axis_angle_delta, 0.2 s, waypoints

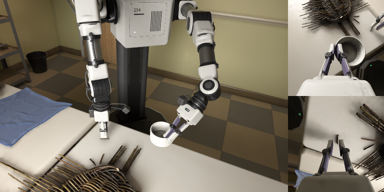R 537 -328 34, 0 0 -100, 96 -27 0, 18. L 715 -127 117, 17 -72 -67, -97 -23 0, 7. Camera 1154 -412 628, -77 31 -56, 35 94 4

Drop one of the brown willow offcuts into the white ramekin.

right position: 0.3 0.0 -1.6; rotation: 0.90 -0.13 0.42 0.4
left position: 0.0 0.0 0.1; rotation: -0.03 0.97 0.22 0.2; gripper: 0.0
